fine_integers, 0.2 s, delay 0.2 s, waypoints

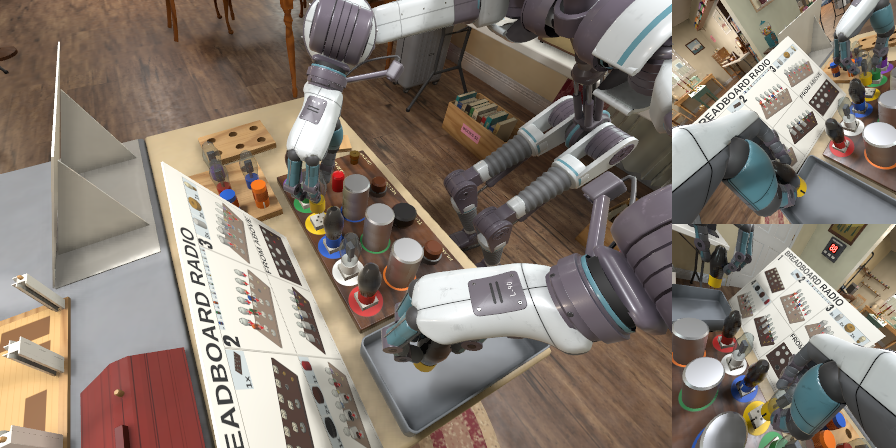R 808 189 138, 1 -1 -100, 74 67 0, 30, tips 21 31 153, 31 81 155, 6 81 154. L 762 523 175, 0 0 -100, -92 38 0, 29, tips 21 -32 153, 31 -81 155, 6 -82 154. Camera 921 612 562, -21 -59 -78, -95 33 1
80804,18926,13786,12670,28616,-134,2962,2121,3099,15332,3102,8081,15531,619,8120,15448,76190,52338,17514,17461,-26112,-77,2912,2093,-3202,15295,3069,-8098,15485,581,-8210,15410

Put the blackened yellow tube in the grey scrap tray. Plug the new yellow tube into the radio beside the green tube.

80802,18907,12486,12677,28681,-129,1587,2395,5788,14525,2971,6136,14927,651,7327,15148,75734,55132,9972,17404,-26196,-28,1418,2593,-5803,14495,2966,-6293,14884,617,-7421,15121
